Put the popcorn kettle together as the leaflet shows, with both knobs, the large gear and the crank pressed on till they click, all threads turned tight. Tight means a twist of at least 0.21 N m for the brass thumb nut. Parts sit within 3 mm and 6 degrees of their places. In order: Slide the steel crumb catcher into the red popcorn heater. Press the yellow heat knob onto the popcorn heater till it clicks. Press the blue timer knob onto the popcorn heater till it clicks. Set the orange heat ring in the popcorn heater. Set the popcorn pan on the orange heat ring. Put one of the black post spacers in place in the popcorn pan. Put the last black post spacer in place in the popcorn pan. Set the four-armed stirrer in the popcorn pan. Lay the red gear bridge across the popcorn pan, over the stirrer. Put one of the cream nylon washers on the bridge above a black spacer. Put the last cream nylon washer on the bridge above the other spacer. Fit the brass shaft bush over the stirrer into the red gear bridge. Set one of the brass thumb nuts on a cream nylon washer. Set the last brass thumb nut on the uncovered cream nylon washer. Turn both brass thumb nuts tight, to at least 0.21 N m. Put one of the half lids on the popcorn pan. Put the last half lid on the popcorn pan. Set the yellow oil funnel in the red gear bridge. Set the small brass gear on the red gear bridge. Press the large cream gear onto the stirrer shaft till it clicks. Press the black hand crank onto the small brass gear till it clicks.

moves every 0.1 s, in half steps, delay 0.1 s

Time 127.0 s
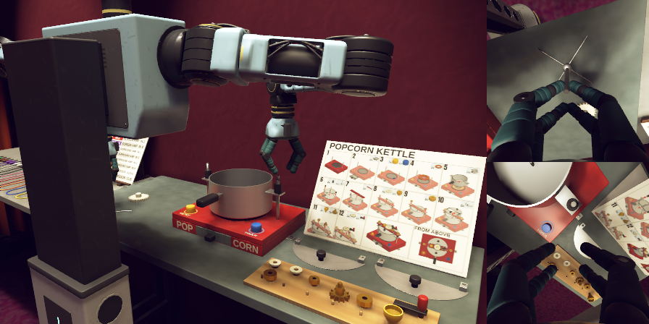C514 R526562478500600500599500517034t519475631i519525631m481525631r481475631e552499406 L381589546500600500436500577002t518507631i519489631m481495630r481505630e326487519

L500494498t500486494
L504476499i500521490
L512454498
L533436497
L558424495
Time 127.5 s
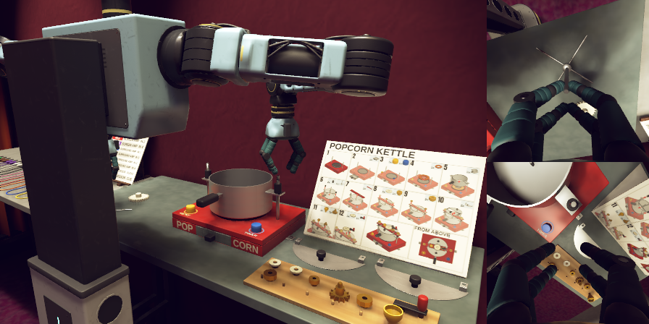C514 R526562478500600500599500517034t519475631i519525631m481525631r481475631e552499406 L383583546500600500436500577002t518507631i519489631m481495630r481505630e326486517

L586420496
L608418496
L623418492
L630418489
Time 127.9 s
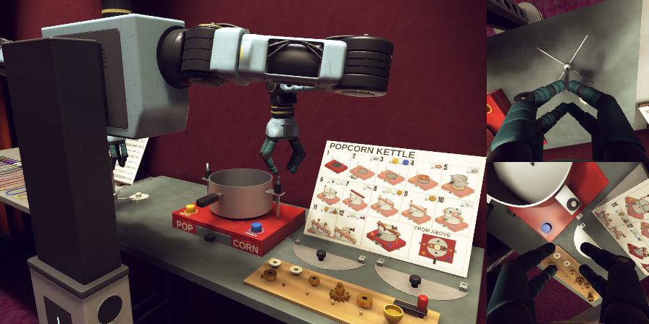C514 R526562478500600500599500517034t519475631i519525631m481525631r481475631e552499406 L397571546500600500436500577002t518507631i519489631m481495630r481505630e329490524

L632418486
L633418484
L631416481500498500500
L631416479e623518602
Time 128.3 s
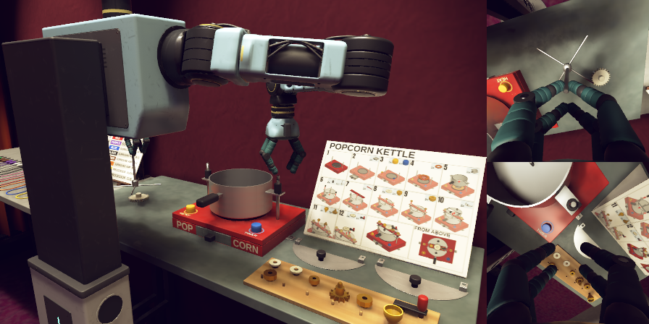C514 R526562478500600500599500517034t519475631i519525631m481525631r481475631e552499406 L415560545500600500436499577002t518507631i519489631m481495630r481505630e341496540

Re502496502 L632416475e637508592
L630418473
L631418469
L631424467
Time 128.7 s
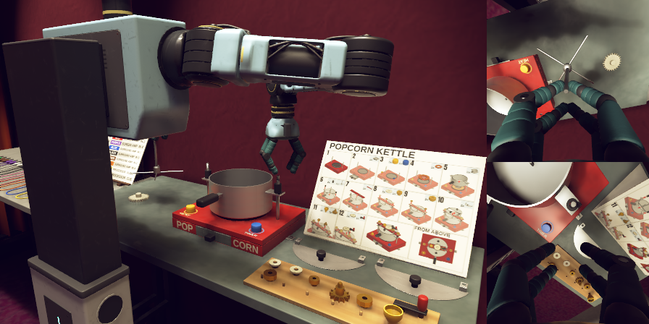C514 R526562478501600500599500517034t519475631i519525631m481525631r481475631e552498406 L437546541499600500435499576002t518507631i519489631m481495630r481505630e363497554

L636436462
L639454458500498498500
L644472453
L644488451
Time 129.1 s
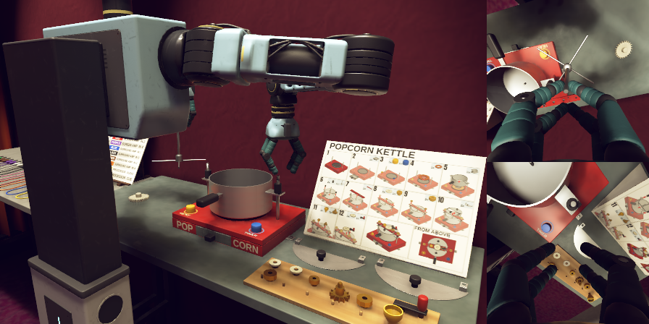C514 R526562478500600500599500517034t519475631i519525631m481525631r481475631e552498406 L459538536499600500434499576002t518507631i519489631m481495630r481505630e388495559

L643500447
L641510444
L639520442
L635528441501498496500
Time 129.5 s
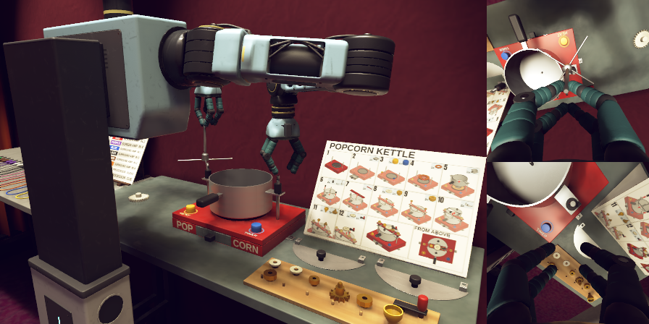C514 R526562477500600500599500517034t519475631i519525631m481525631r481475631e552498406 L481539528498600500434499575002t518507631i519489631m481495630r481505630e411495555

L619536445
L599546452
R496498499 L571562465
L544582479
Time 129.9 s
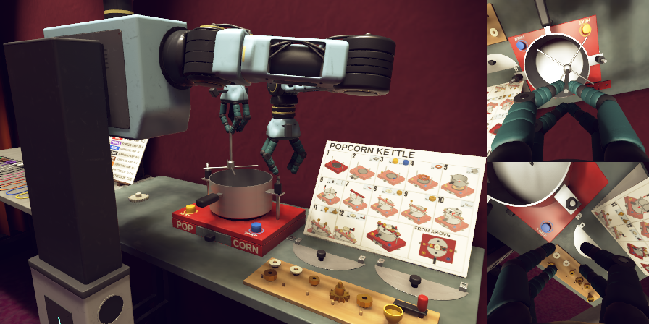C514 R527562477500600500599500517034t519475631i519525631m481525631r481475631e552498406 L497544521498600500434499575002t518507631i519489631m481495630r481505630e427496547

L520600489t500487494i500522489
L507610497
L500602500
L496582499
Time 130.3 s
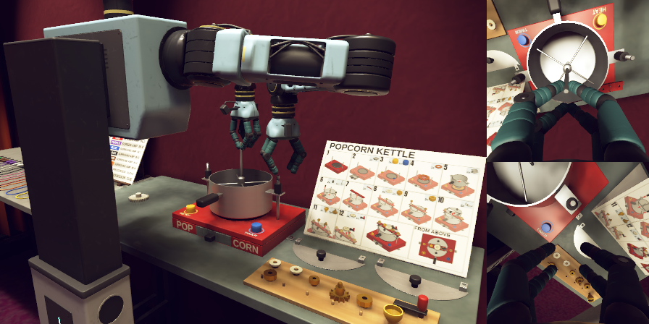C514 R526562477500600500599500517034t519475631i519525631m481525631r481475631e552498406 L502558519499600500433499575002t518507631i519489631m481495630r481505630e430503544

L496552499
hold
L496510501
hold
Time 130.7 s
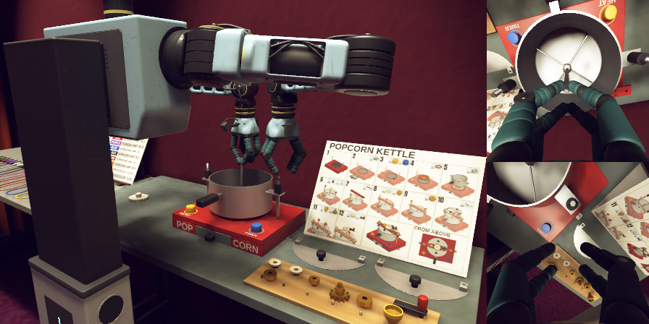C514 R526562477500600500599500517034t519475631i519525631m481525631r481475631e552498406 L502567519500600500434499575002t518507631i519489631m481495630r481505630e429506544

hold
hold
hold
hold
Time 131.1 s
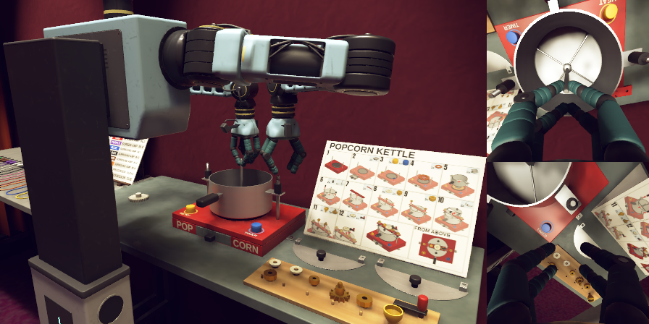C514 R526562477500600500599500517034t519475631i519525631m481525631r481475631e552498406 L502567519500600500434500575002t518507631i519489631m481495630r481505630e429506544

L496498499
L494498499
hold
hold
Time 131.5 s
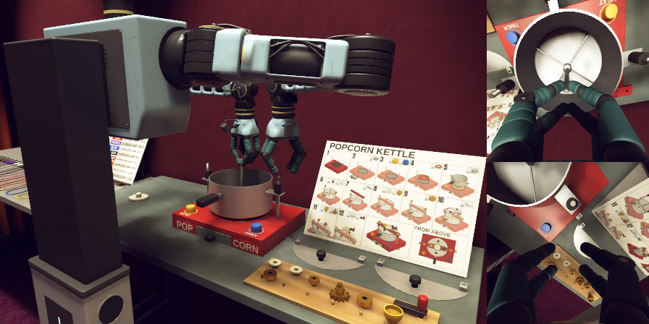C514 R526562477500600500599500517034t519475631i519525631m481525631r481475631e552498406 L501567519500600500434500575002t518507631i519489631m481495630r481505630e429506544

hold
L493498503498500498500
L491498505
L491498505498498498500
